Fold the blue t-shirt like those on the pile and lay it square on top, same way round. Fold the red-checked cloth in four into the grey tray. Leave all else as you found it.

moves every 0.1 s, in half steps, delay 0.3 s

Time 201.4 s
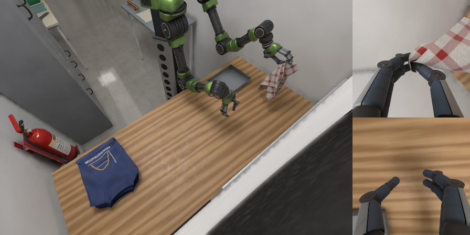C558 R566728394520594473419501442049t500467645i512532647m488532647e498721459 L646672438570523433485597517000t500504646i512495648m488499645e573701524

hold
hold
hold
hold
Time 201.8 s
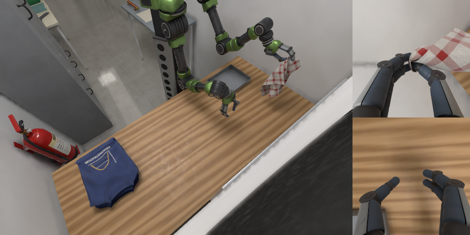C558 R566728394520594473419501442049t500467645i512532647m488532647e498721459 L646667438573518434483598508000t500504646i512495648m488499645e573701523

hold
L497496504
R499490503e502492499 L497490504e502490499
R499476503e502478499 L499476503e502476499
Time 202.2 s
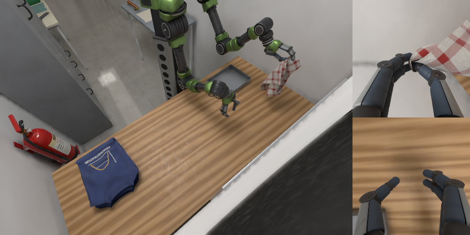C558 R566728394520594473419501442049t500467645i512532647m488532647e498721459 L646666438573517434483598507000t500504645i512495648m488499645e573701523

R499458503e501460497 L499458503e502460499
R499442503e504448495 L499442503e503446496
R497432504e505444493 L498432505e504438495
R499434503e504444495 L498434505e504440495
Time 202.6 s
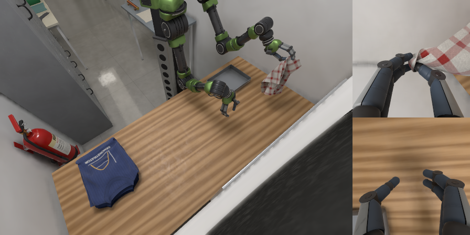C558 R566727394520594473419501442049t500467645i512532647m488532647e498720459 L646665438573517434483598507000t500504645i512495648m488499645e573700523

R499440503e503444496 L499440503e504442498
R499442503e503444496 L499444503e502444499
R499442503e501444497 L499444503e502444499
R499444503e502444499 L499444503e500444500
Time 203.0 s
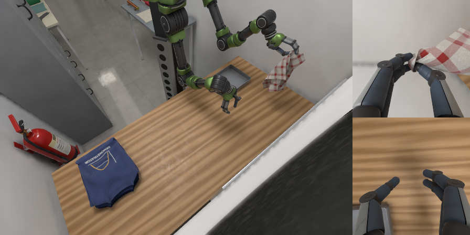C558 R566717394520594473419501442049t500467645i512532647m488532647e498711458 L646655438573517434483598507000t500504645i512495648m488499645e574691523

R499442503e502444499 L497442504e502444499
R499448503e500444500 L497446504e500446500
R499458503e497448504 L498458505e497452506
hold
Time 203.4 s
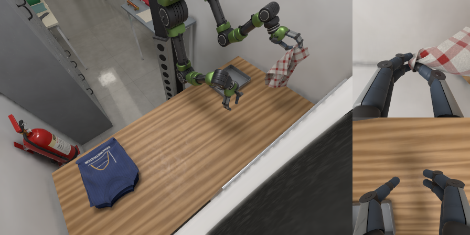C558 R566708394520594473419501442049t500467645i512532647m488532647e498702458 L646646438573517434483598507000t500504645i512495648m488499645e574682523

hold
L499496503
R499496503
hold
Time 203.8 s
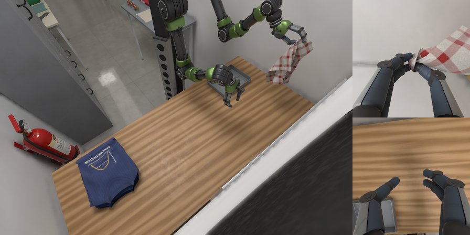C558 R566701394520594473419501442049t500467645i512532647m488532647e498694459 L646639438573517434483598507000t500504645i512495648m488499645e574674523

hold
hold
hold
hold
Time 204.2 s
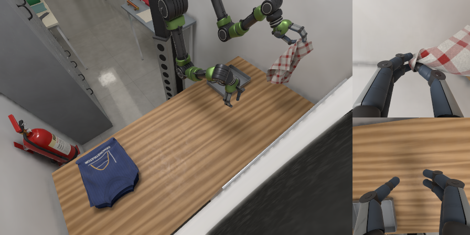C558 R566701394520594473419500442049t500467645i512532647m488532647e498693459 L646639438573517434483598507000t500504645i512495648m488499645e573674523

B499498498
B496491492
B491481484
B485471476
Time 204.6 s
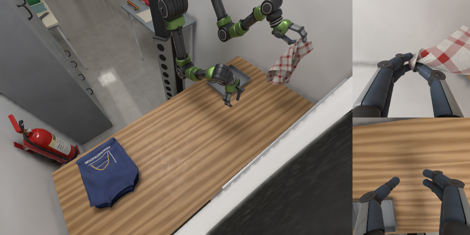C558 R566701394520594473419501442049t500467645i512532647m488532647e498693459 L646639438573517434483598507000t500504645i512495648m488499645e573674523

B480463469
B477456463
L492496498 B474450457
B471445453
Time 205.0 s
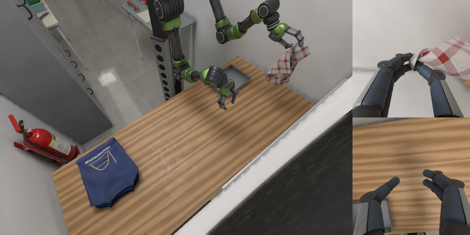C558 R554701387518594471416500445049t500467645i512532647m488532647e487693454 L637639428570517431483598508000t500504645i512495648m488498646e566674515

B469443451
B469443451
B469443451
B470445452
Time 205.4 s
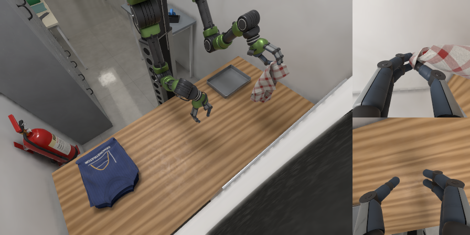C558 R513701367515594470410500457049t500467645i512532647m488532647e457693443 L600639397561517422485598510000t500504645i512495648m488498646e542674493

B472449456
B476455461
B480462467
B484470474
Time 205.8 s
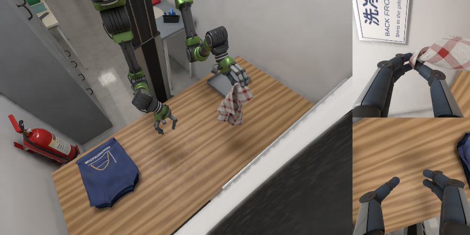C558 R463701351511594468404501470049t500467645i512532647m488532647e419693435 L553639368549517414487598512000t500504645i512495647m488498646e511674472

B489479481
B495488489
hold
hold
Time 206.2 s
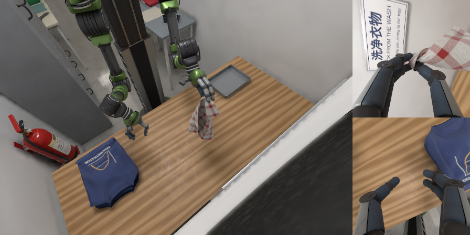C558 R428701345507594467402501480049t500467645i512532647m488532647e393693433 L519639352540517410488598514000t500504645i512495647m488498646e489674460

hold
hold
hold
L493496503
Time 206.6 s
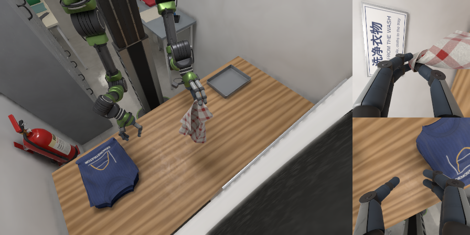C558 R422701344506594467402501482049t500467645i512532647m488532647e388693433 L514639350538517409488598514000t500504645i512495647m488498646e485674458

hold
R503498502 E500495
E500478
E500459
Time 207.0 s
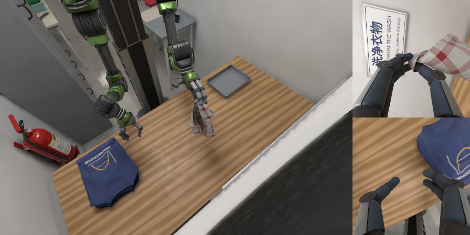C558 R422701344507594467402501482049t500467645i512532647m488532647e388693433 L513639350538517409488598514000t500504645i512495647m488498646e484674458

E500452
E500464
hold
hold
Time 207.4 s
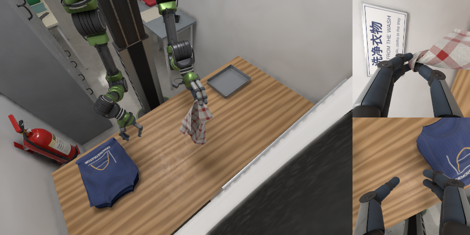C558 R422701344506594467402500482049t500467645i512532647m488532647e388693433 L514639350538517409488598514000t500504645i512495647m488498646e484673458

hold
hold
hold
hold
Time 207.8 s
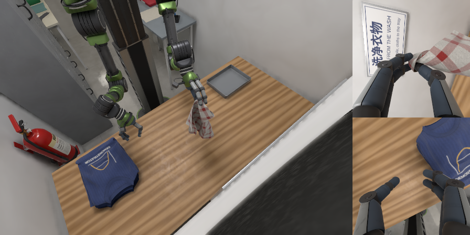C558 R422701344507594467402501482049t500467645i512532647m488532647e388693433 L514639350538517409488598514000t500504645i512495647m488498646e484674458

hold
hold
hold
hold
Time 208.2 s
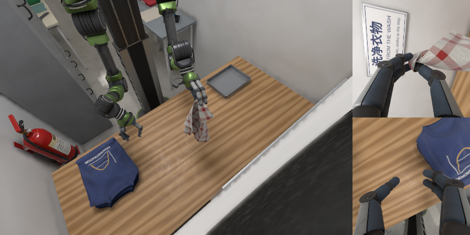C558 R422701344506594467402500482049t500467645i512532647m488532647e388693433 L514639350538517409488598514000t500504645i512495647m488498646e484674458

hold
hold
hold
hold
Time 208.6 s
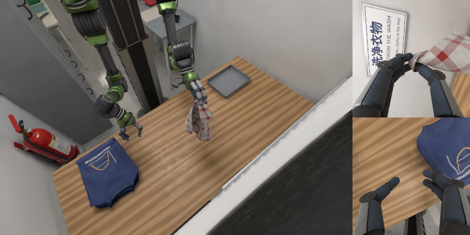C558 R422701344506594467402501482049t500467645i512532647m488532647e388693433 L514639350538517409488598514000t500504645i512495647m488498646e484674458

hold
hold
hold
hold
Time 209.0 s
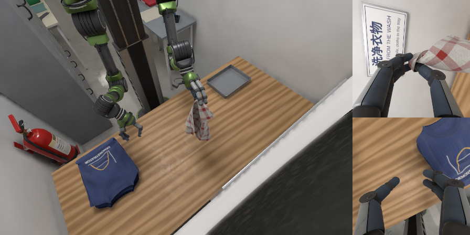C558 R422701344506594467402501482049t500467645i512532647m488532647e388693433 L514639350538517409488598514000t500504645i512495647m488498646e484674458

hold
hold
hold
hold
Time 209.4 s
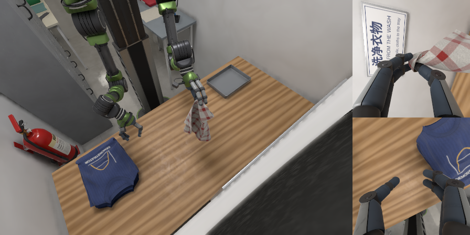C558 R422701344506594467402501482049t500467645i512532647m488532647e388693433 L514639350538517409488598514000t500504645i512495647m488498646e484674458

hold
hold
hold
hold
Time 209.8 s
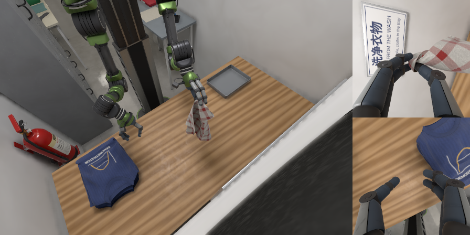C558 R422701344506594467402501482049t500467645i512532647m488532647e388693433 L514639350538517409488598514000t500504645i512495647m488498646e484674458

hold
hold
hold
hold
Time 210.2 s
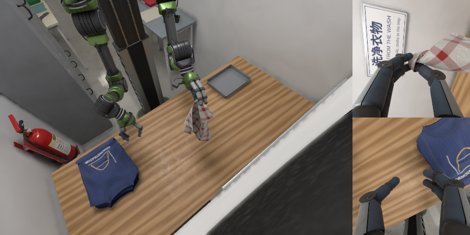C558 R422701344506594467402501482049t500467645i512532647m488532647e388693433 L514639350538517409488598514000t500504645i512495647m488498646e484674458

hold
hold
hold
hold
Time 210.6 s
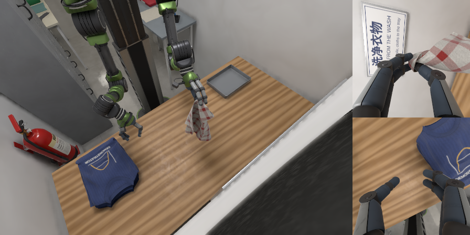C558 R422701344506594467402501482049t500467645i512532647m488532647e388693433 L514639350538517409488598514000t500504645i512495647m488498646e484674458

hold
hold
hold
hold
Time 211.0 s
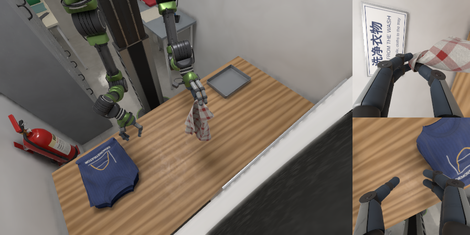C558 R422701344506594467402501482049t500467645i512532647m488532647e388693433 L514639350538517409488598514000t500504645i512495647m488498646e484674458

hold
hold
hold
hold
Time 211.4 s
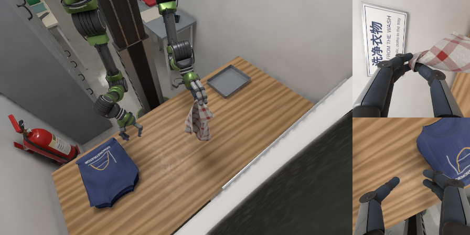C558 R422701344506594467402501482049t500467645i512532647m488532647e388693433 L514639350538517409488598514000t500504645i512495647m488498646e484673458

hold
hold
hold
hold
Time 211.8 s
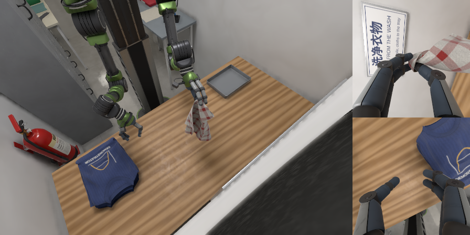C558 R422701344506594467402501482049t500467645i512532647m488532647e388693433 L514639350538517409488598514000t500504645i512495647m488498646e484674458

R510502503497494498500t500497500i500503500m500503500 L501496506
R522506501495486497500 L503492507498500499500
R533510502493480495500 L501490508497500498500
R538512502493476493500 L503488510496500499500
R542514503491474491500 L503488510494500498500
R544514504490474490500 L503488510
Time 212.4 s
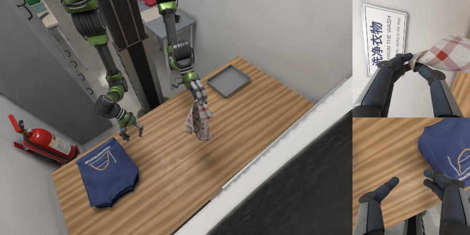C558 R423701344508594466402501479052t500465645i512534647m488534647e388693433 L514639350538517409488598514000t500504645i512495647m488498646e484673458

R548514505490474490500 L503486510495500497500
R550514506489472487500 L503486510495500497500
R554514507489470487500 L502484511494500498500
R556514508488470486500 L502484511494500498500
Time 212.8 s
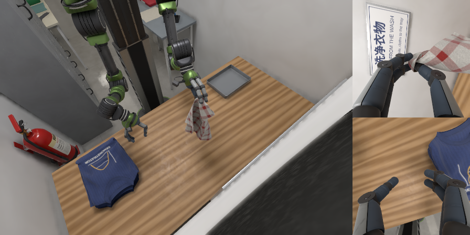C558 R430704344517592464406504466054t500464645i512535647m488535647e388693434 L514637351538514409489599511000t500504645i512495647m488498646e484674459

R557512509486470485500 L502482511494500498500
R560512513487470483500 L505484511494500498500
R561512514487470481500 L503482512492500497500
R562512517487470481500 L503482512492500497500
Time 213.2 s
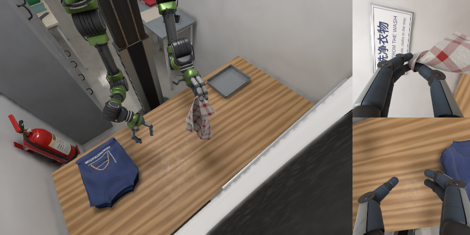C558 R439706344529588462413507451054t500464645i512535647m488535647e389694434 L514635352538511408491599508000t500504645i512495647m488498646e484675459

R562510520485470480500 L502482511493500495500
R564508521485470477500 L502482511493498495500
R563508523485472477500 L503482512492498497500
R561506524484474474500 L503480512492500497500
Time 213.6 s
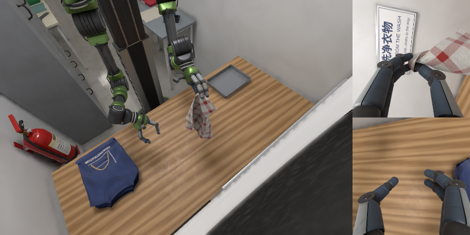C558 R449708346544581462424511436054t500464645i512535647m488535647e389694435 L515632353538507408492600505000t500504645i512495647m488498646e485675460

R562506527484474474500 L503480512492500497500
R561504529483476473500 L503480512492500497500
R559502527483476473500 L503480512492500497500
R557502531484478471500 L503480512492500497500
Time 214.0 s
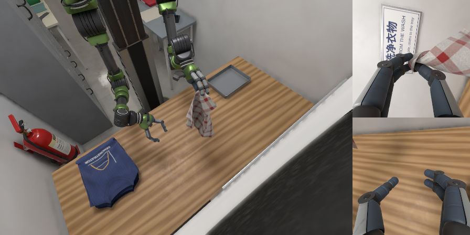C558 R460710349560571464437514424054t500464645i512535647m488535647e390694436 L515629355539503408494600501000t500504645i512495647m488498646e484676461

R555500530484480471500 L502478514493500495500
R552498530485482470500 L502478514493500495500
R550496530485484470500 L503478512492500497500
R545496530483486468500 L505480513492498497500
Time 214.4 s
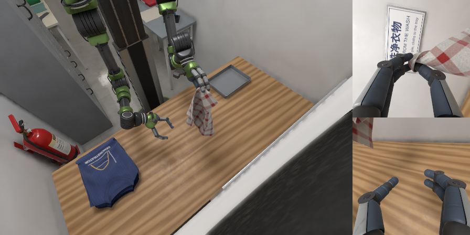C558 R470710354575558467450515415054t500464645i512535647m488535647e390694438 L516626356539499408496600497000t500504645i512495647m488498646e485676462

R542496530483488468500 L505480513491498496500
R540496531483488468500 L502480514491500496500
R535496530485490470500 L502478514491500496500
R532494528485492470500 L503478512492500497500
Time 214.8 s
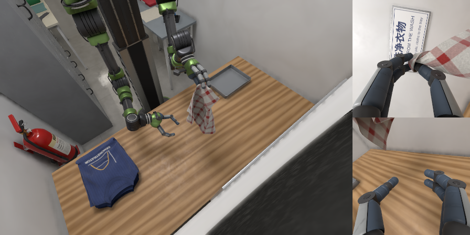C558 R479710358586541470461515409054t500464645i512535647m488535647e391694439 L517623358539495408498600493000t500504645i512495647m488498646e485677462

R529494528485496470500 L503480512492500497500
R526496526487498471500 L503480512492500497500
R521496525485500472500 L503480512493500495500
R520496524485500472500 L503480512493500495500
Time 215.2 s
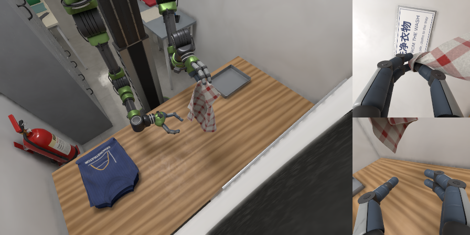C558 R485709363593523473469513406054t500464645i512535647m488535647e391694440 L517619360540489409500599488000t500504645i512495647m488498646e485677463

R516498522487502473500 L503480512492500497500
R512500521489504475500 L503480512492500497500
R510500520487506476500 L503480512492498497500
R507500517487506476500 L502480511492498497500
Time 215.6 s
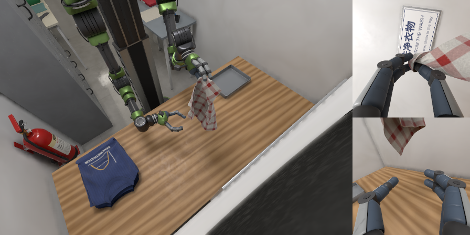C558 R489708366596505472472510405054t500464645i512535647m488535647e391695441 L518616361539485409502599485000t500504645i512495647m488498646e485677463

R507502517488506479500 L502482511492500497500
R504504515488508479500 L502482511492500497500
R501504516490510480500 L503482512493500495500
R500506514488510482500 L502482511493500495500
